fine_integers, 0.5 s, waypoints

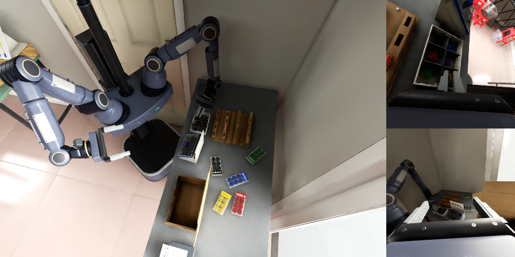R 385 -220 393, 39 91 -16, 90 -41 -12, 110. L 345 241 31, 6 -68 -73, -72 -54 44, 10. Base. Camera 869 -263 1131, -38 32 -87, 70 71 -4
38510,-21973,39345,-16824,-9666,-13230,11000,34479,24090,3116,22538,-9338,4478,1048,0,0,0

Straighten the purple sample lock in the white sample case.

38513,-21977,39343,-16818,-9670,-13239,11000,34678,24169,3630,22531,-9335,4472,1047,-9,-10,4
